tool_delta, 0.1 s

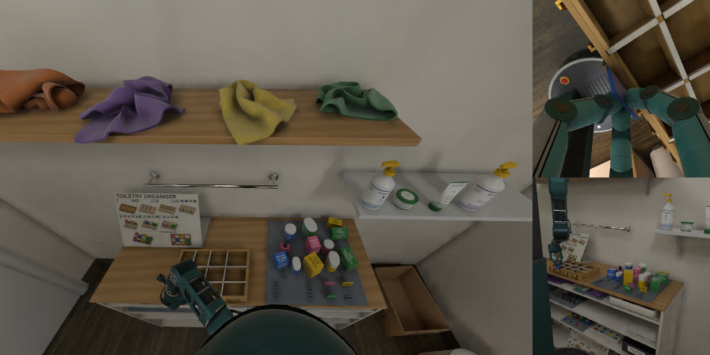R -311 862 190, 7 100 6, 88 -9 47, 0, tips 0 -7 151, 10 6 152, -6 3 151. Base. Head 8 44. Camera 943, 0 69 72, 100 0 0

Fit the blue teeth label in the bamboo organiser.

R499504501500500500517t500518489i474485480m523486481
